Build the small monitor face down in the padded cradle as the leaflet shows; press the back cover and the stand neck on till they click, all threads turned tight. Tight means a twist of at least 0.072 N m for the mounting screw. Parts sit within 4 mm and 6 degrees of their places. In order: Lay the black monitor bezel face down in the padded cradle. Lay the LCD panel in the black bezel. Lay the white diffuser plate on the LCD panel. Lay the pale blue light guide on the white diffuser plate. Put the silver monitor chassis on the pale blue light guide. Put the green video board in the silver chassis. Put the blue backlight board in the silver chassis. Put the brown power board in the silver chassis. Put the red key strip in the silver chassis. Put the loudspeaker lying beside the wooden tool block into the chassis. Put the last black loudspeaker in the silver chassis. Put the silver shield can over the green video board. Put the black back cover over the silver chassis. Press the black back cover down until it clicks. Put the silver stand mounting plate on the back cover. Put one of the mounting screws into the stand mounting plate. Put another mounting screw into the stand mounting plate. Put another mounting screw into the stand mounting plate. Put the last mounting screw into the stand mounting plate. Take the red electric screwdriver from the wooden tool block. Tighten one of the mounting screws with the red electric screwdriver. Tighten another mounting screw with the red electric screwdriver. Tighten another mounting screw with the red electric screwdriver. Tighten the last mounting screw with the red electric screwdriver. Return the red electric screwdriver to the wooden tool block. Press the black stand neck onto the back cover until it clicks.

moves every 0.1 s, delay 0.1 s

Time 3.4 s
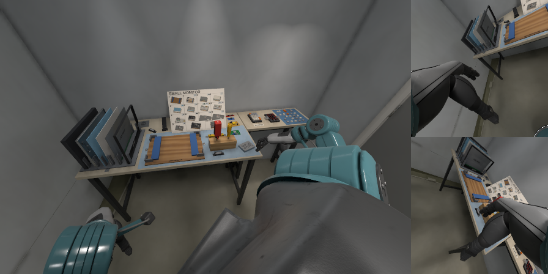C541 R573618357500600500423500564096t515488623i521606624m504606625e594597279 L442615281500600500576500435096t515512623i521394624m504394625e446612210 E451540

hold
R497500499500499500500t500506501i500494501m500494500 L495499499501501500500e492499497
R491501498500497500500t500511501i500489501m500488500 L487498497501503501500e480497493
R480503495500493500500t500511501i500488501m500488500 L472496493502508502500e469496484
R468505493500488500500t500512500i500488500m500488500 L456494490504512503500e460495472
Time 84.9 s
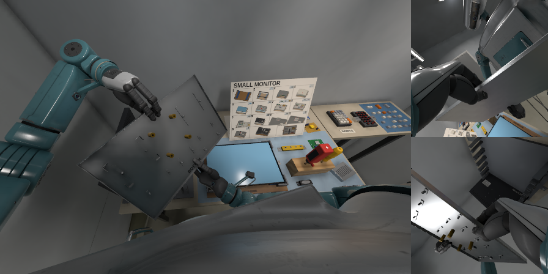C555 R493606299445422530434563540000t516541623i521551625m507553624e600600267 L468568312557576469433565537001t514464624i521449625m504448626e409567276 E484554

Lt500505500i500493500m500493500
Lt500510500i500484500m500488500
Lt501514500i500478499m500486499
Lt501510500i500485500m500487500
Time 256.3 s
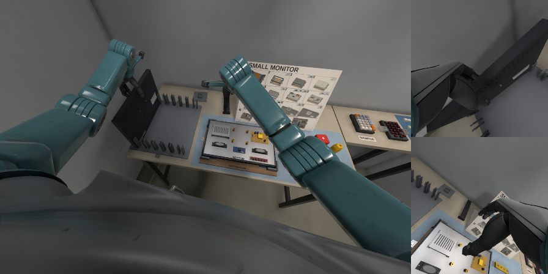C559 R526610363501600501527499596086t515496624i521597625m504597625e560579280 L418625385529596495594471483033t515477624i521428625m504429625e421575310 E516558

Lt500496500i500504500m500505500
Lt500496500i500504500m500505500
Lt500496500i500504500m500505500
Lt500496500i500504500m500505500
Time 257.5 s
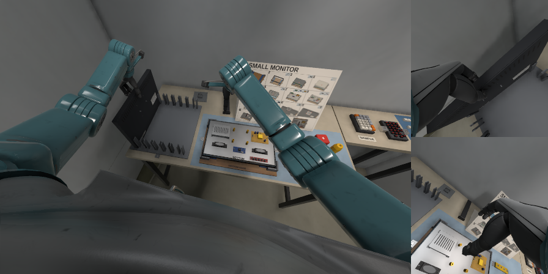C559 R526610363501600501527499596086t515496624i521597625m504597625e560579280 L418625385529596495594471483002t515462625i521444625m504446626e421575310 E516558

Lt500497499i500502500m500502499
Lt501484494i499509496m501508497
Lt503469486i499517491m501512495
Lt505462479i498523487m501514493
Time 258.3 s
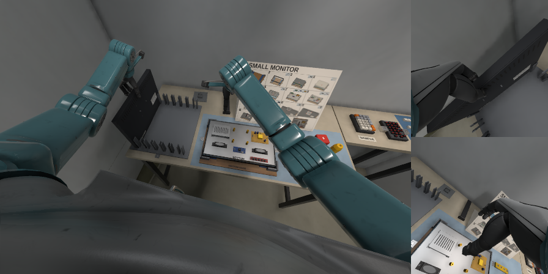C559 R526610363501600501527499596086t515496624i521597625m504597625e560579280 L418625385528596495594472483000t516459624i522447625m504446625e421575310 E516558

hold
R500500499500500501500t500504500i500497500m500498500 L501499500
R498502495500501505500t500510500i500492500m500492500e507504497 L501494500
R494506489501503511500t500513500i500488500m500488500e514509494 L501486500e494494501
R488512480502505520500t500513500i500488500m500488500e525518486 L501472500
R484516471502506529500t500513500i500488500m500488500e531527475 L501461500
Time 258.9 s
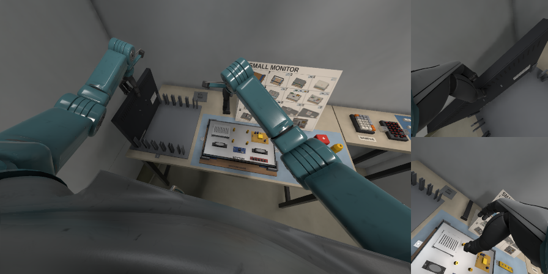C559 R524611361493600502528500596071t515504624i521589625m504591625e563580279 L418622385528596495594472483000t516459624i522447625m504446625e420574310 E516558

R480520464502507536500t500512500i500488500m500488500e527537462 L501454500500500498500
R478522461503508539500t500501500i500499500m500499500e517544449 L501452499501501496500
R477524460503509539500t500506499i500496499m500498499 L502453497506507490500
R478524460503509539500t500501500i500497500m500496500e507538438 L505455495510514483500
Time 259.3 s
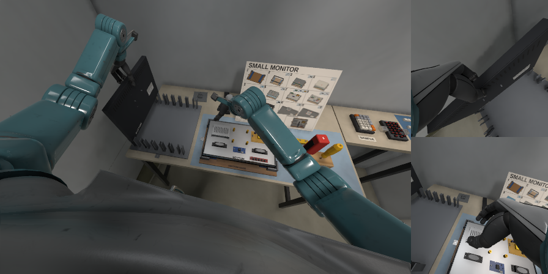C559 R514618347449585508535512593045t515517624i521576626m504578626e573595264 L418605385529596495594471482000t515459624i522447625m504446625e417568311 E516558

R483524460503509539500t500503500m500495500e511529437 L511459489512520479500
R491524459503508540500t500502500m500496500e511522434 L520463483511523478500e476505482
R504524457503508540500t500506500i500497500m500499500e515514434 L533472475507523481500e476501483
R515523456503508539500t500501500i500499500m500499500e526504444 L544483469501521486500e477495487
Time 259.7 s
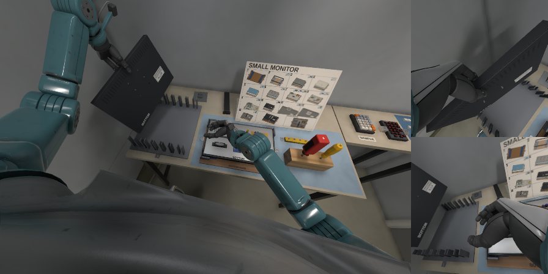C559 R506627331413545519535529589040t515519624i521574625m504575625e577608237 L424587381553585499575453453000t515459624i522447625m504447625e407570306 E516558

R521521458503509538500t500502500i500497500m500498500e538493464 L550496467495518492500e483491492
R523521461502509537500t500498500i500501500m500499500 L551504467492515495500e489489498
R525523460502509537500 L552511467489515495500e494488501
R525524458503509538500e511495500 L552516467488516494500e499489505
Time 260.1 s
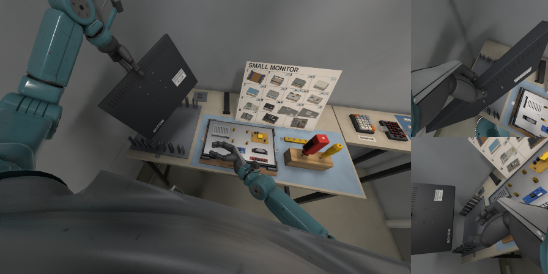C559 R512633314405492531525543587035t515521624i521571625m504573625e590607221 L444583367561577481553443438000t515459624i522447625m504447625e400567302 E516558

R523522456504509539500 L552519467488518493500e508499507
R519520456503508539500 L553522467488520491500e518512508
R515515464503507534500 L554524468488523487500
R509509474503506527500 L554527469488526484500
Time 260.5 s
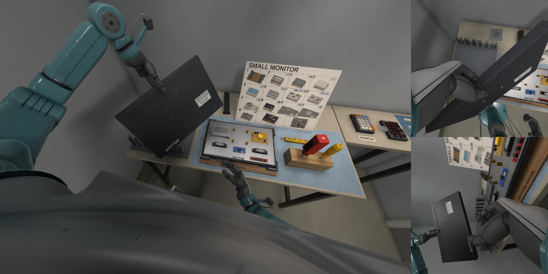C559 R523641296429443542511550586038t515520624i521573625m504573625e589608220 L466591352559566453531429437000t515459624i522447625m504447625e403566305 E516558

R502501489502504517500 L551527471488528481500
R496496502 L548526474489528479500
R496496506 L538521480491522481500
L526515486494516486500t506464480m501514492
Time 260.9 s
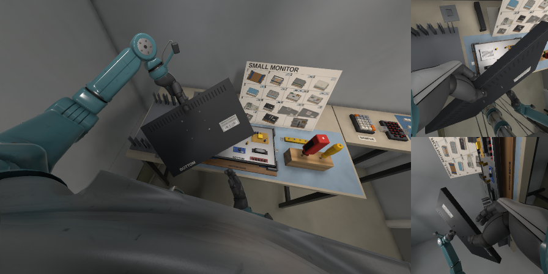C559 R526641290449426544502549587038t515520624i521573625m504573625e580611219 L488601338547542423487416447000t515459624i522447625m504447625e417577307 E516558

R499499501500500500500 L513508493497508492500
L505503497499503497500
hold
hold
